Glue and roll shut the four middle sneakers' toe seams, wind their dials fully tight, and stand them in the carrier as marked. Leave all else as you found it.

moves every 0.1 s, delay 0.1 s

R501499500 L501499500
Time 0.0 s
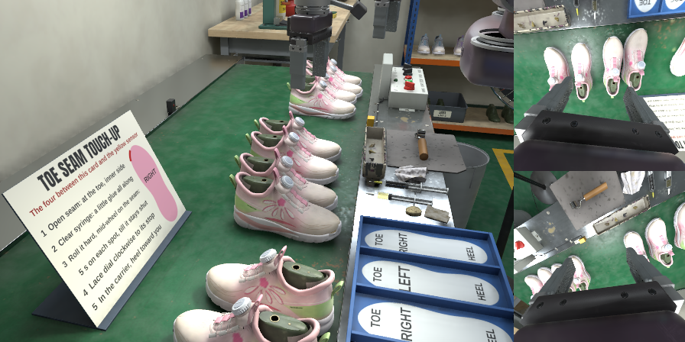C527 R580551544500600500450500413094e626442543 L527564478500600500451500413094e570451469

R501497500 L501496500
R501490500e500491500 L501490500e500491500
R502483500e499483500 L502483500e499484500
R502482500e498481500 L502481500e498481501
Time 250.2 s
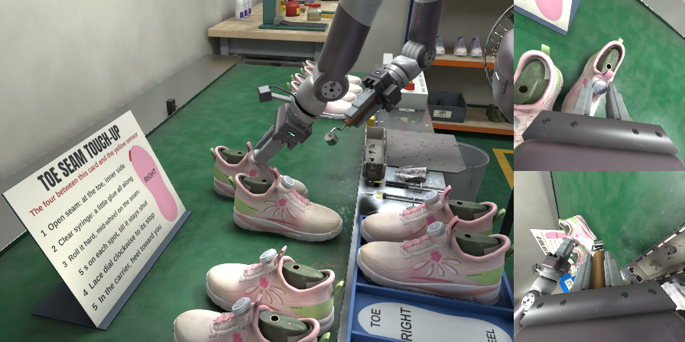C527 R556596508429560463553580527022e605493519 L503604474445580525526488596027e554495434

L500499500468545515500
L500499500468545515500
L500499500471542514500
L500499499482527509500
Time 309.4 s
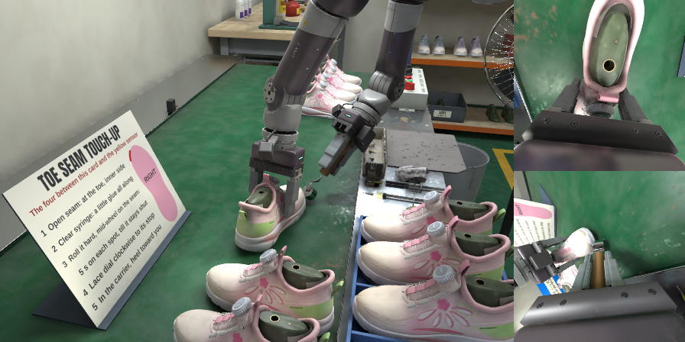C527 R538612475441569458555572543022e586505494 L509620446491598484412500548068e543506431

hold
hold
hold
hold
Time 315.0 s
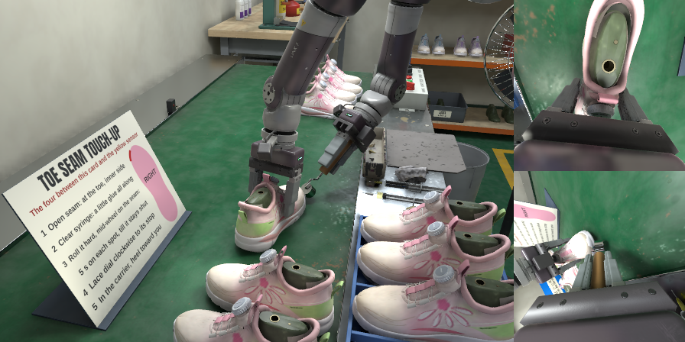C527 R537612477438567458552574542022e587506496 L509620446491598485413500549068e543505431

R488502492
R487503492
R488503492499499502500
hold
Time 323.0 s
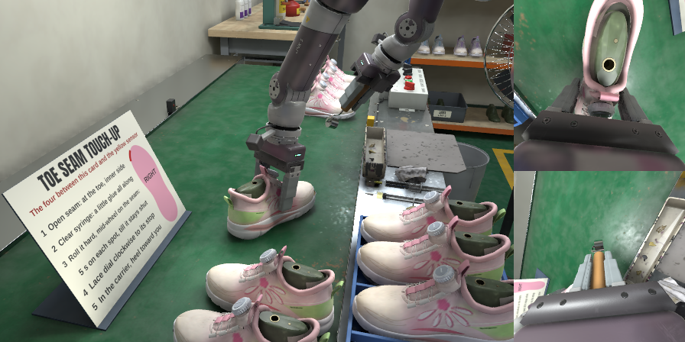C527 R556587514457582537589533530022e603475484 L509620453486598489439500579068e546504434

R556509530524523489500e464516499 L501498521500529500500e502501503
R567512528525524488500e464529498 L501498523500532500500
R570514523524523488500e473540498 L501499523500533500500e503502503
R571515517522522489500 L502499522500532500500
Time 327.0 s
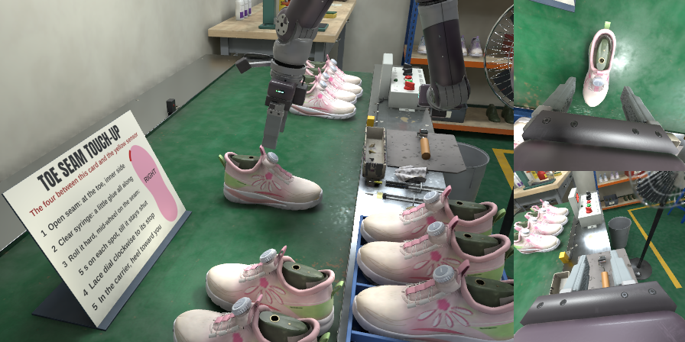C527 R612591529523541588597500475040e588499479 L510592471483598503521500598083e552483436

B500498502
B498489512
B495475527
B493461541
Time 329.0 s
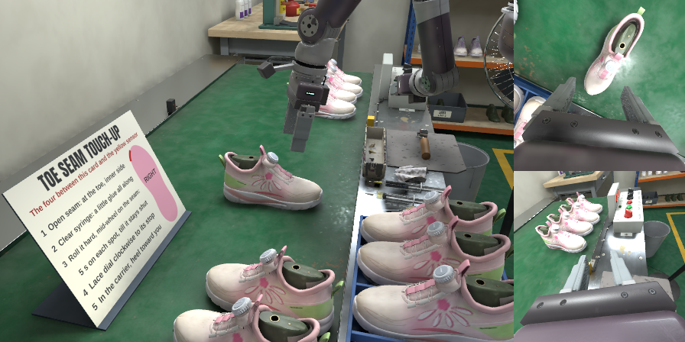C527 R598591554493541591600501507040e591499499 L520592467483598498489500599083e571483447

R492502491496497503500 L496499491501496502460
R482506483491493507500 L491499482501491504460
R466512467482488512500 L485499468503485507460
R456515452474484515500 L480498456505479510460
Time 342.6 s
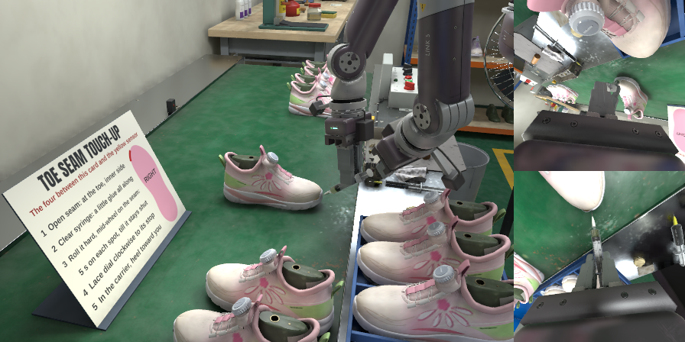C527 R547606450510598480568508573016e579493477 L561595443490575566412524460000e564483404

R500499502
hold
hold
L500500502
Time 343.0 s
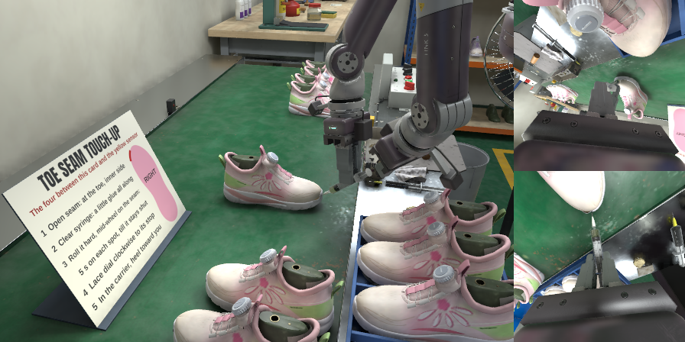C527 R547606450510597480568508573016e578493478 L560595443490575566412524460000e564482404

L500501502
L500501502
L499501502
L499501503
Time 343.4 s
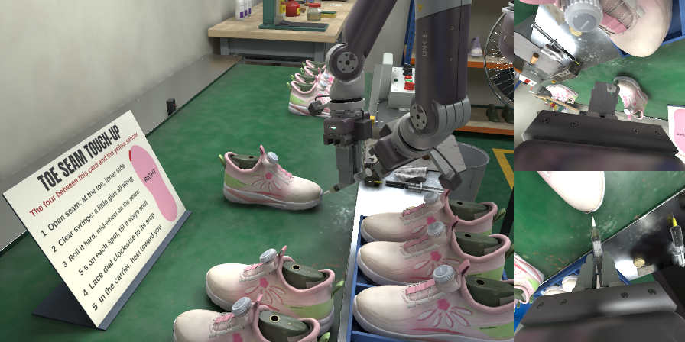C527 R547606450510597480568508573016e578493478 L560596443490575566412524460000e564483405

L499501503
L500501502
L500501502
L499501502
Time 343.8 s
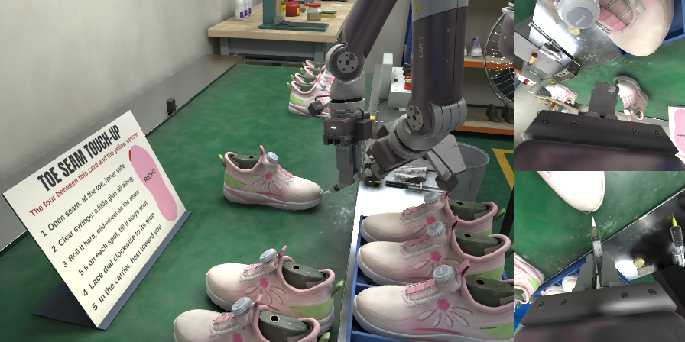C527 R547606450510597480568508573016e578493478 L559597444490575566412524460000e563484405

L499501502
L499501502
L499501502
L499501502
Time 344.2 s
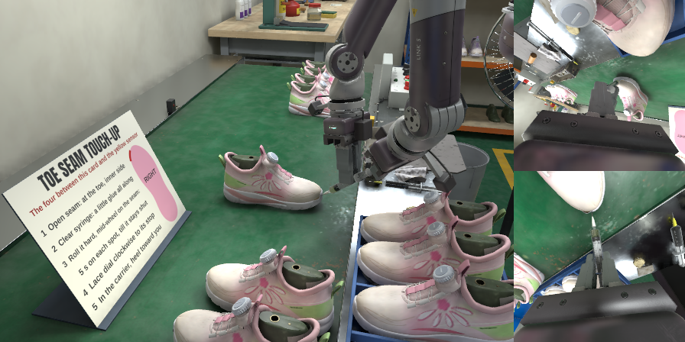C527 R547606450510597480568508573016e578493478 L558598444490575566412524460000e563485406

L499501502
L500501502
L500501503
L500502503
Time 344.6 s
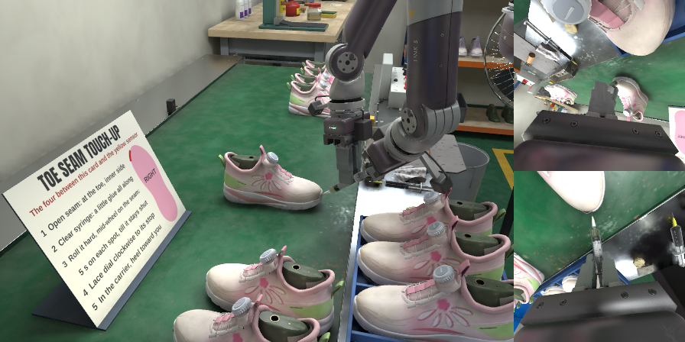C527 R547606450510597480568508573016e578493478 L558598445490574566412524460000e563485406

R501499501500500500500 L501499501
hold
hold
hold
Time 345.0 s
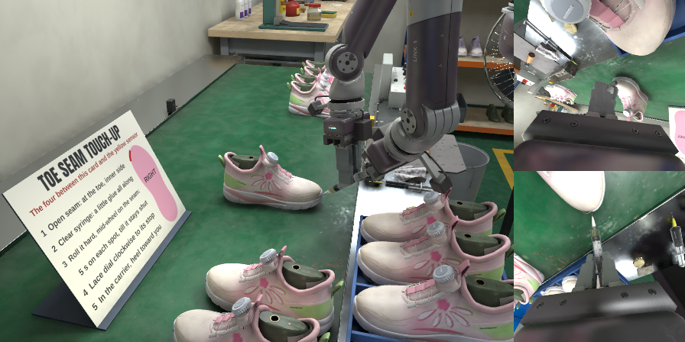C527 R547606450510597480568508573016e578493478 L558598445490575566412524460000e563485406

hold
hold
L501500501
L500501502
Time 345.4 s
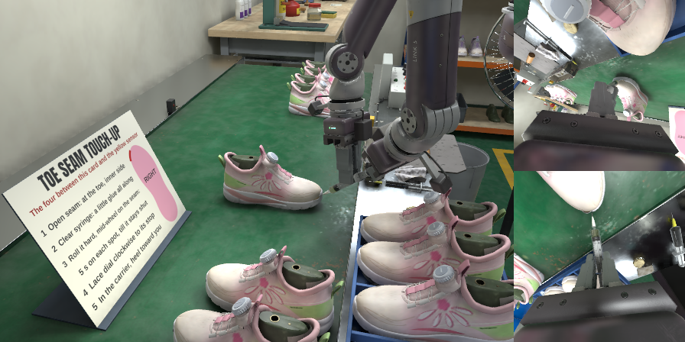C527 R547606450510598480568508573016e579493478 L558598445490575566412524460000e563485406

hold
hold
L500501502
hold
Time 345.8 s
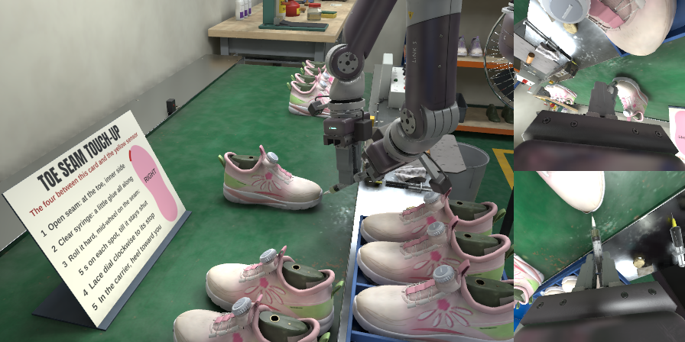C527 R547606450510598480568508573016e578493478 L558599445490574566412524460000e563486406

L499501502
hold
hold
hold
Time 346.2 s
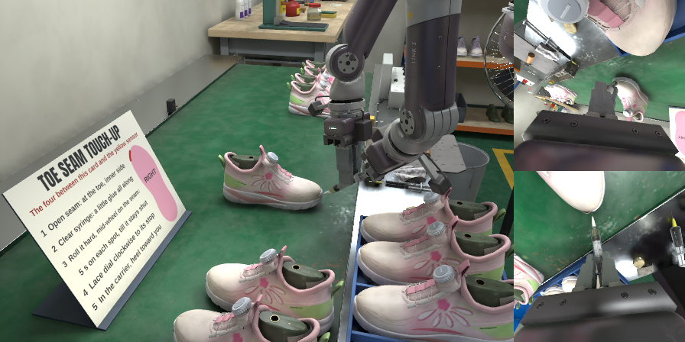C527 R547606450510598480568508573016e578493478 L557599445490574566411524460000e563486406

hold
hold
hold
hold
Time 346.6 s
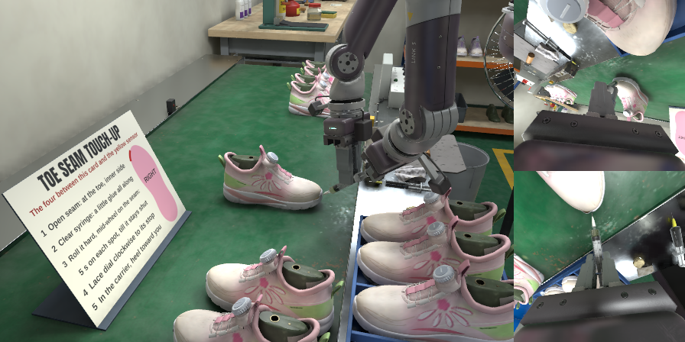C527 R547606450510598480568508573016e578493478 L557599445490574566411524460000e563486406

hold
hold
hold
hold
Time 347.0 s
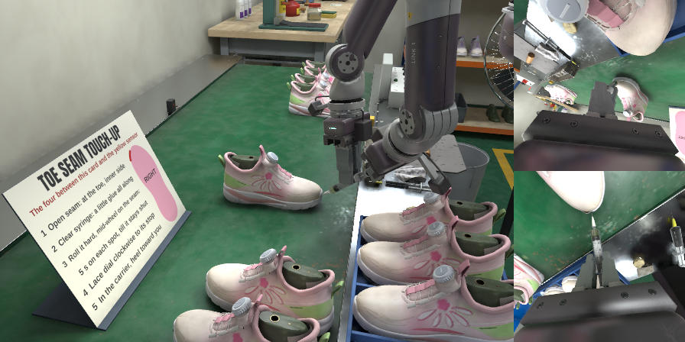C527 R547606450510598480568508573016e578493478 L557599445490574566411524460000e563486406

hold
hold
hold
hold
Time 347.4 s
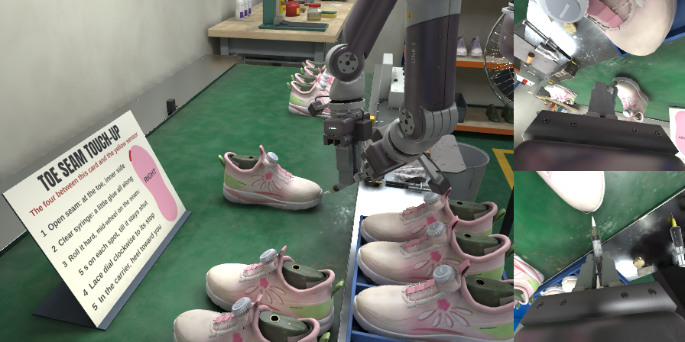C527 R547606450510598480568508573016e578493478 L557599445490574566411524460000e563486406

L500500502
hold
hold
L501498501
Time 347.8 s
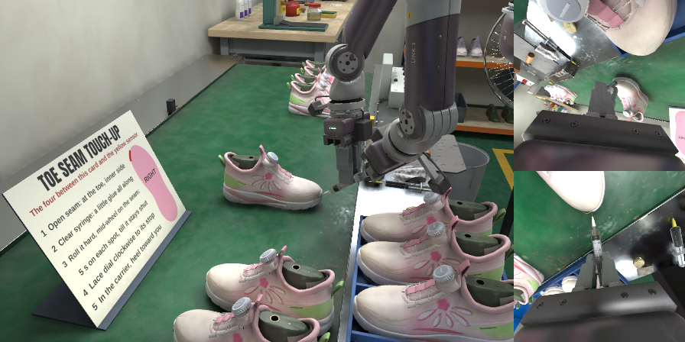C527 R547606450510598480568508573016e578493478 L557599445490574566412524460000e563486407

L503496498
R502498500 L508490493
R503496499 L512484486
R506492497 L512477480
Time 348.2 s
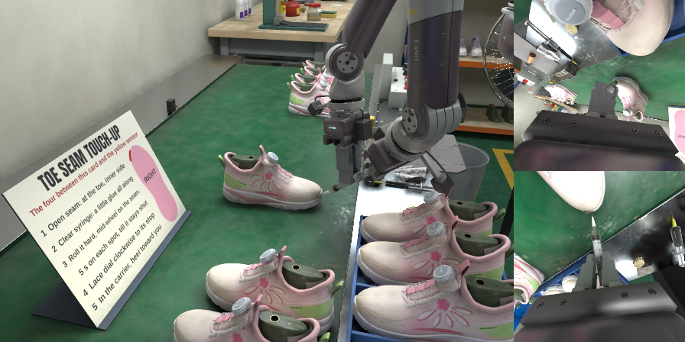C527 R547606450510597480568508573016e579492478 L559596443490575566412524460000e564482403

R510490496501499501500 L511472476
R515492499503497504500 L507472479500502501500
R521496503505495507500 L502476485499504502500
R521501507507494509500 L499485494498506503500
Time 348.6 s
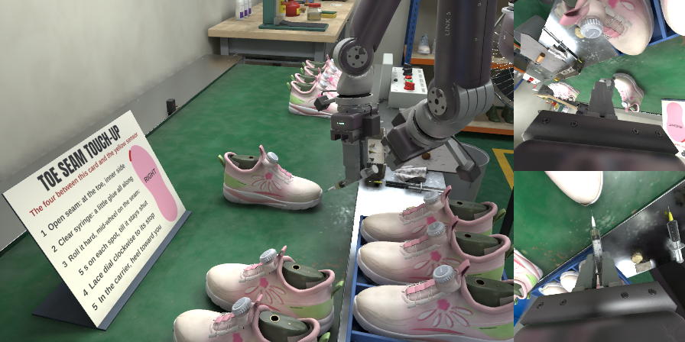C527 R552603449506598483566508575016e582486475 L562585434490574566411522461000e570471395

R519505509508494510500 L498493501498506504500
R517506510508494510500 L498497505499506504500
R517506510507493510500 L498497505499506504500
R517506508506493509500 L499498505499506504500
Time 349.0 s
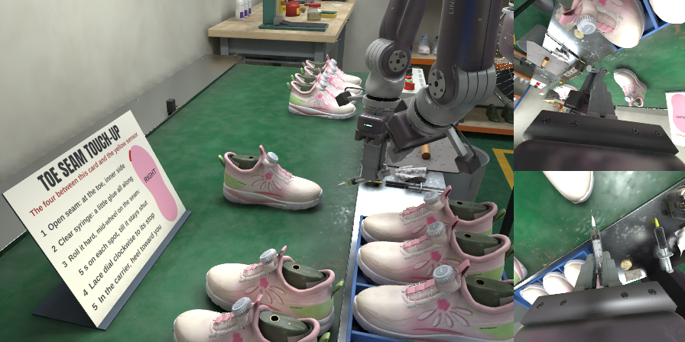C527 R559605453493600494558509581016e587483470 L561583434492575565407517468000e570469397

R517506506506494508500 L499499506498506504500
R515505507506495508500 L499500506498506504500
R515505509507495508500e535513506 L499500506499506504500e498500504
R516506510507495508500e532514506 L499501506499505504500e498502503
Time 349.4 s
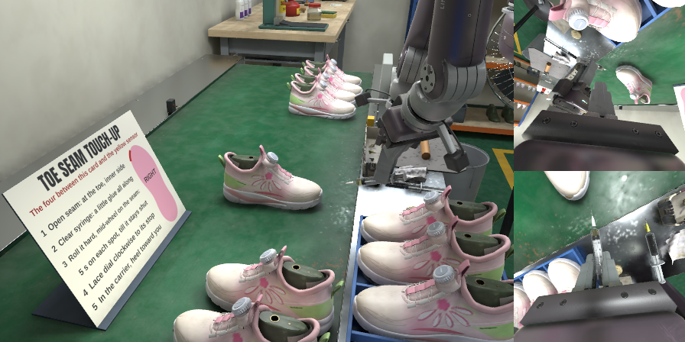C527 R565607455481598501549508587016e600487471 L561583436493576564403511477000e570469399

R512505508505496507500e521510502 L499501505499504503500
R507503505e507503499
R503500502501499501500e495497494 Le500500501
Re492496493
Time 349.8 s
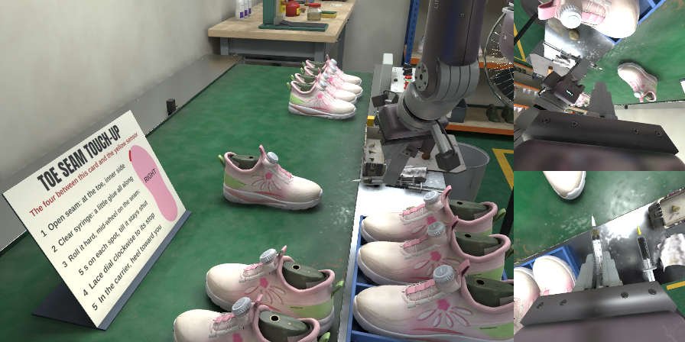C527 R569609458473596506544507589016e604489470 L560583437494577564402508481000e569469401

R508503504503498504500e503502494 L500499503499503502540
R520510511508493511500e526515495 L499500510498509506500e500499504
R527516515511490516500e536525494 L499501515497513509500e499500508
R523519513509491514500e527528491 L498501517497515510500e498499509
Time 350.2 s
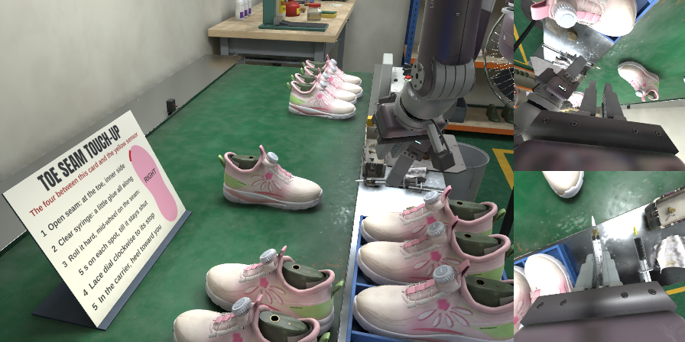C527 R574612460464592512538503593016e612494468 L559584440495577563401502489040e569469404

R515522508506494509500e513527488 L497502516497514510500e498501509
R507522504503497504500e503524490 L497502513497512508500e499500509
R502517501 L498501509498508505500
R501510500 L499500505499505503500
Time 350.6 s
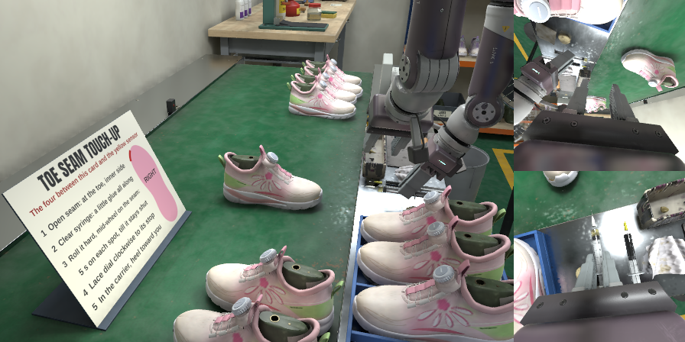C527 R579621463452586516531500595016e615504464 L558584445497579561401489509040e569469410

R502504501499500500514 L501499503
R502500501
hold
hold
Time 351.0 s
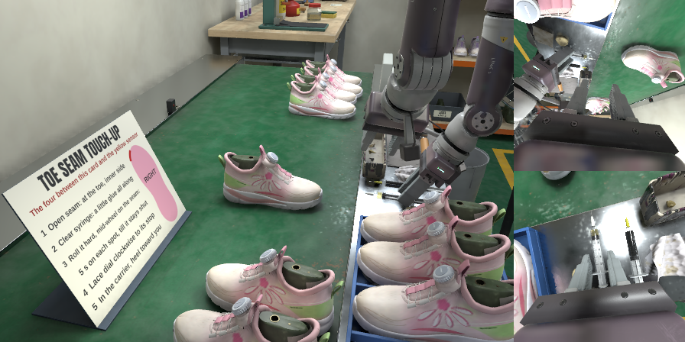C527 R579623463452587515531501595030e615505464 L558585446497579561401487512040e569469411

hold
hold
hold
R501493501
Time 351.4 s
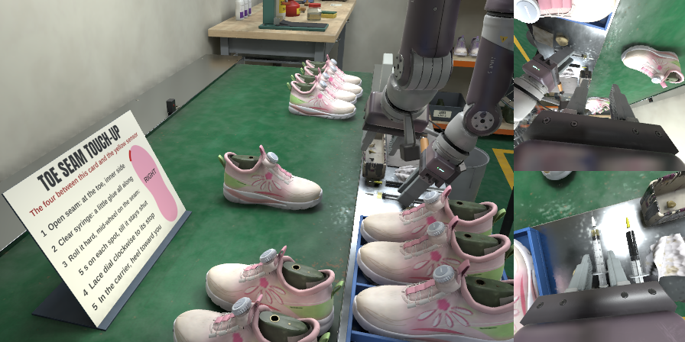C527 R579623463452587515531501595030e615505464 L558585446497579561401487512040e569469411

R501485501
R499476503500499499500
R496471506499498497500
R490473512497495493500
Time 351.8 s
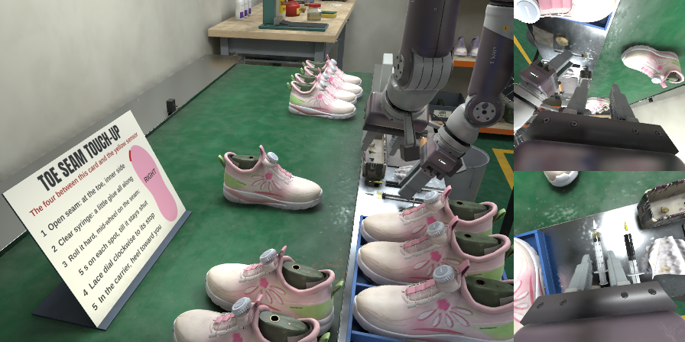C527 R579616463453587514529501596030e614496467 L558585446497579561401487512040e568470411

R485479516494491490510
R479483518492488488500
R474484517491486488500
R470481515490484489500 L501499502499501501500
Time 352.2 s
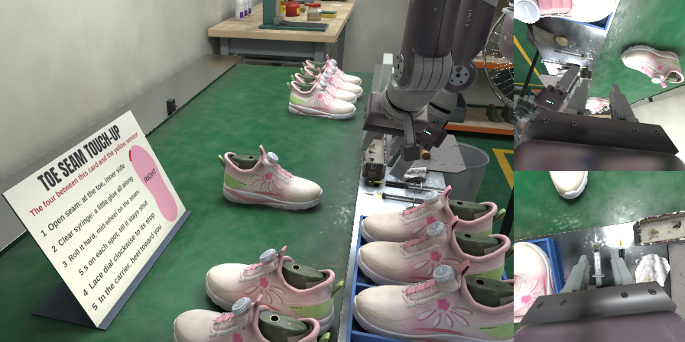C527 R571607469466594500516506599040e608486483 L558585446497579561401487511040e568470411

R469478513489483492500 L502500504499503502500
R468476513489483494500e492496534 L504500510499509506500
R467473513488483497500e484495528 L506501517498516510500e500501507
R466471514487482499500e480494527 L507502526497523514500e499501511
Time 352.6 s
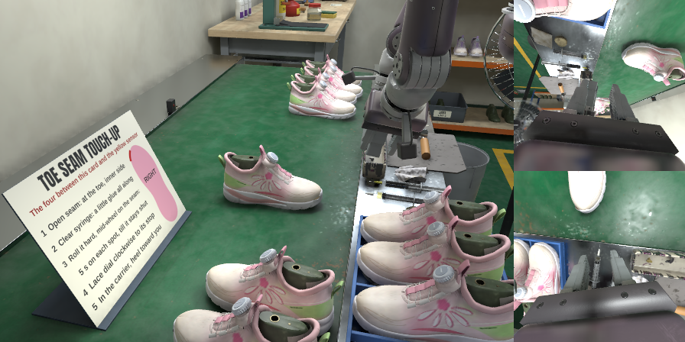C527 R557598475479595478492521597040e604483498 L559585449498580560404482521040e569470415

R465470516487481501500e481498526 L509502533496528517500e499501516
R467470519487481503500 L511503536496530519500e505499538
R469468521487481505500 L513502538496530520500e508500540
R472468524487482507500 L515503538497531519500e510501539
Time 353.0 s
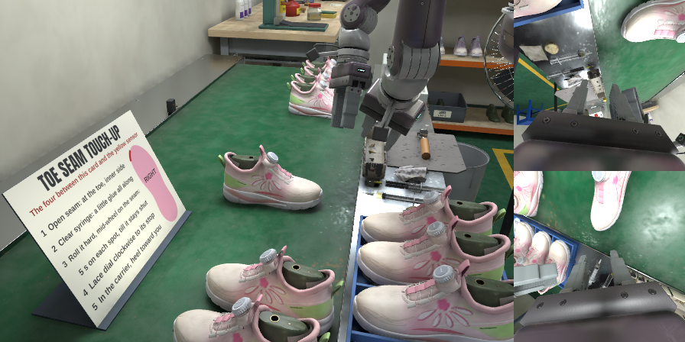C527 R542585482487589456466538586040e597484509 L562587462501583556427462557040e571469430

R475469526487482509500 L516503538498531519500e512502537
R479470529488482511500 L517504539499531518500
R482470531489482512500 L519504539500531518500
R487471533489482513500 L520505539500531518500
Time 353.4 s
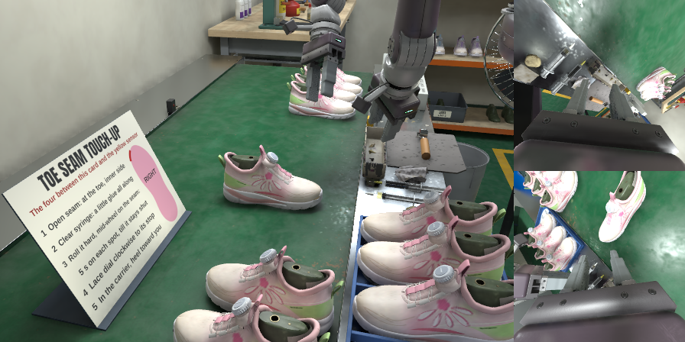C527 R532572494490578438439545566040e592487520 L568588479503585553472450582040e576470445

R493472535489483514500 L520506539500531517500
R499473538490484515500 L521507539500531517500
R504474539490484516500 L523507539501531517500
R510475540490485516500 L524508538501531517500
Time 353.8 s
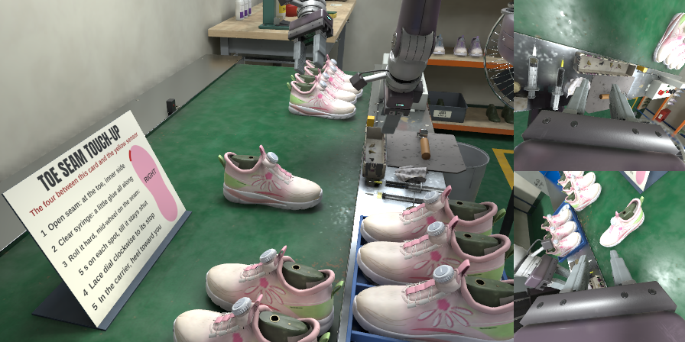C527 R529561511492566425417537541040e591492533 L577592496505586551524450583040e585473460

R515476540491485516500 L525509538501531517500
R520478538492486516500 L526509537502531516500
R523480535493488515500 L527510536502531516500
R520485526495491511500 L528511534502531516500
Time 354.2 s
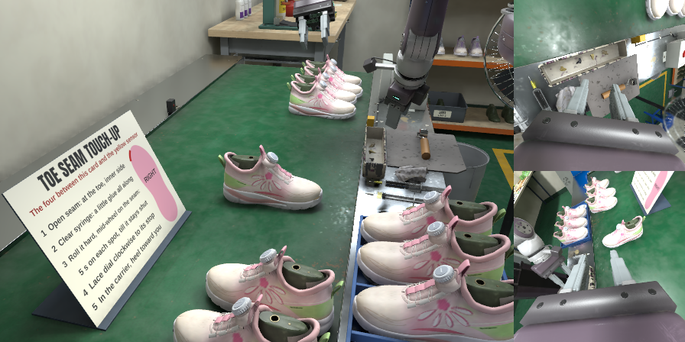C527 R536551529494554416404519519040e594494544 L587596512507587550569460560040e595479472

R515490516496494507500 L529511533502531516500
R508495506498497503500 L530511531503531515500
L531511529503531515500
R501499497500499500500 L532512527503531515500
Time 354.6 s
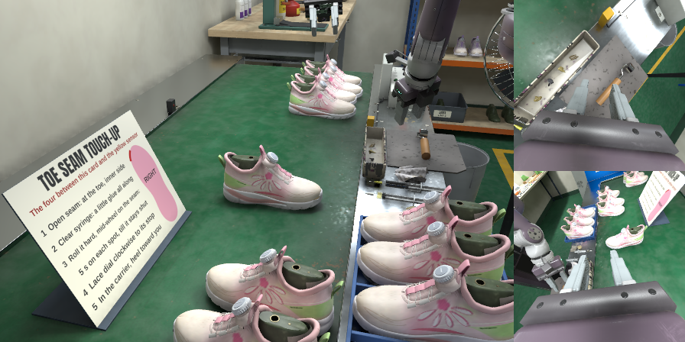C527 R541548536496550414401510511040e595495547 L600601526509587548595478521040e605485481

L532513525504529514500
L528515520504524511500
R501499499 L521518514503518509500
L512520507501511505500
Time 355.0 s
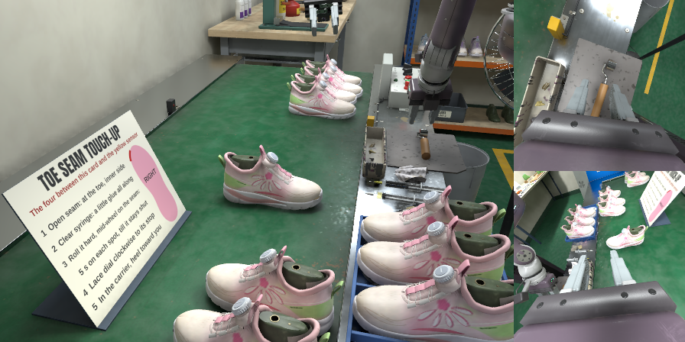C527 R541548535496550413401510510040e595495547 L612608536512587548598497482040e614493486

L505521501501504502500
L501517499
L500511499
L500505499500500500500
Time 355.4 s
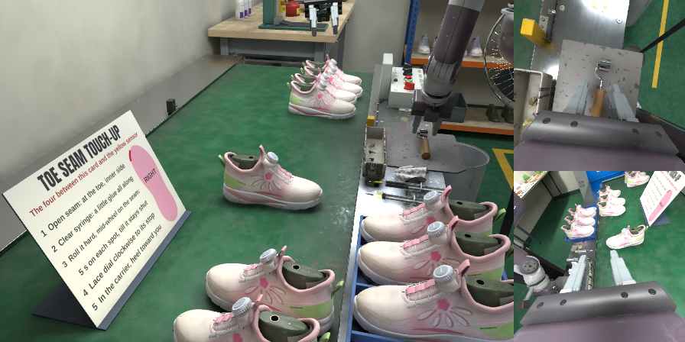C527 R540548535496550413401510510040e595495547 L614616538512587548597500475040e614500488

hold
hold
hold
hold
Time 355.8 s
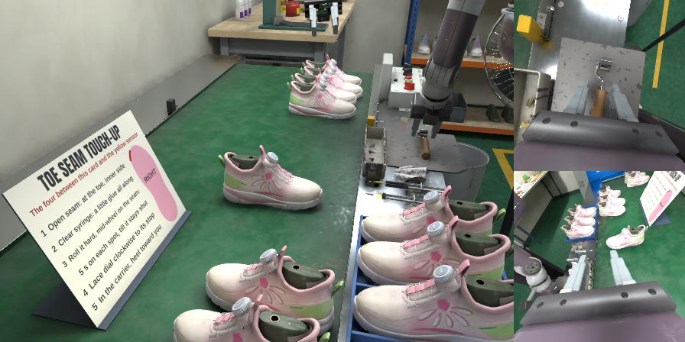C527 R540548535496550413401510510040e595495547 L614617538512587548597500475040e614501487

R501499497 L501500497
R501498496
L500499497
hold
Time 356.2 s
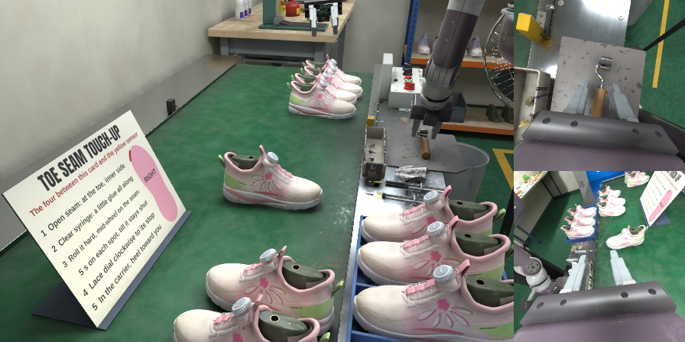C527 R540547535496550413401510510040e595495547 L614617537512587548597500475040e614501487

hold
hold
L502499499
L503500500
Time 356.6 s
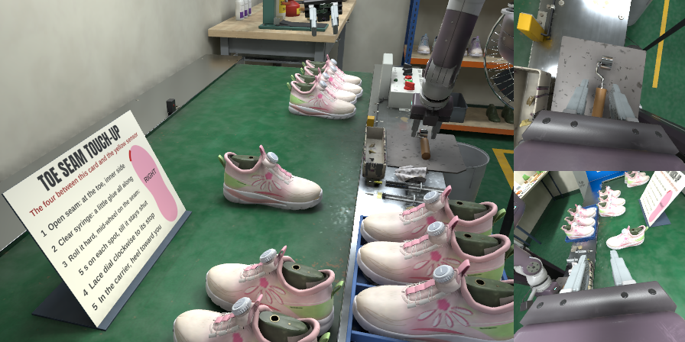C527 R540547535496550413401510510040e595495547 L614617537512587548597500475040e614500487

L504502500
L504503501501501500500
L504502501
L504502501
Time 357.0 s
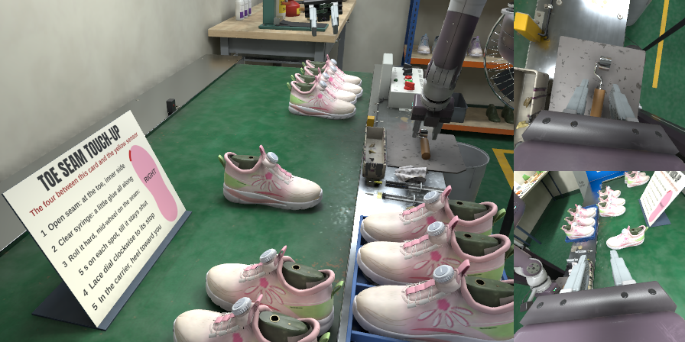C527 R540547535496550413401510510040e595495547 L615618538513587548597500474040e615502488

L504502500
L502503499
L501504499
L501505499
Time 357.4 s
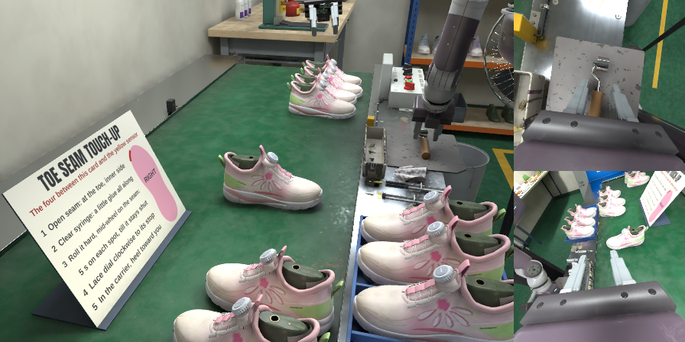C527 R540547535496550413401510510040e595495547 L616620538513587548597500474040e615504488

L501505499
L501505499
L501505499
L501505499
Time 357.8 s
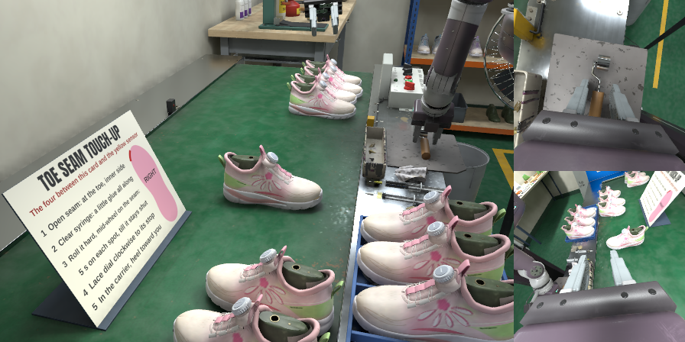C527 R540547535496550413401510510040e595495547 L616622538513587548597500474040e615506488

L501505499
L500505498
L501499499
L501499498
